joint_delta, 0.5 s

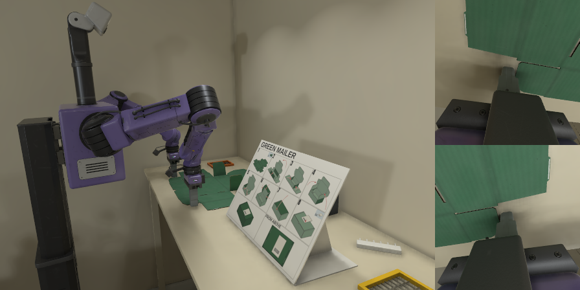R joints 111 29 49 120 -71 -64 109, 385 -100 13, 0 0 -100, -15 -99 0, 0. L joints 120 59 35 114 -69 -68 57, 441 302 13, 0 0 -100, -14 -99 0, 0. Torso joints 823. Base. Camera -21 -1144 476, 44 88 -21, 89 -45 -4

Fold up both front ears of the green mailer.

R508484519496527478513500 L520488499519508489527500 B500500500
